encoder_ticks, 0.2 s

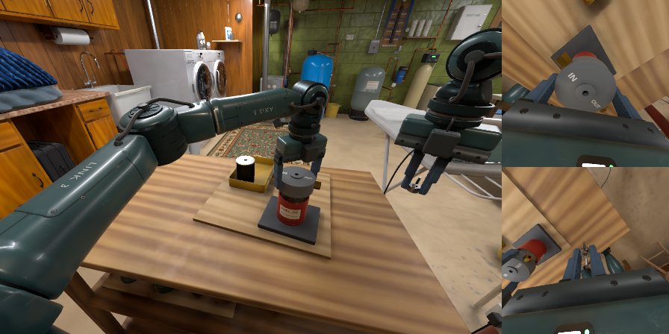R joints 123 35 -108 86 -63 95 -107, 487 -183 232, -1 0 -100, -43 -90 0, 17. L joints 101 10 -90 64 -81 97 -89, 545 37 159, 1 0 -100, 60 -80 0, 95. Torso joints 254. Base. Camera 116 27 446, 82 26 -51, 30 -95 0
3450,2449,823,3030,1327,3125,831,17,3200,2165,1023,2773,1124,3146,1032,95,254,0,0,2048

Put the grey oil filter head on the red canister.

3451,2450,823,3031,1327,3125,832,0,3188,2169,1018,2782,1117,3134,1036,84,254,0,0,2048
